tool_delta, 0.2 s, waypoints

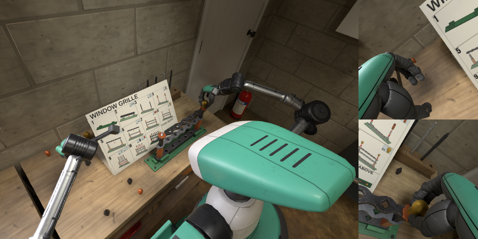R 218 601 707, -1 100 -1, -60 0 80, 10, tips 15 34 124, 24 60 125, 6 58 125, -9 41 58, -21 37 58. L -244 603 359, 0 100 2, 71 1 -71, 39, tips 15 -20 124, 24 -74 126, 7 -74 125, -10 -40 66, -21 -39 59. Base. Camera 815, 11 71 69, 99 -15 0

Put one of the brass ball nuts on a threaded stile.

R501499500501500518490t501510497i499495498m501494498r500500500l501499501 L500500500500500500501t500500500i500499500r500500499l500500499
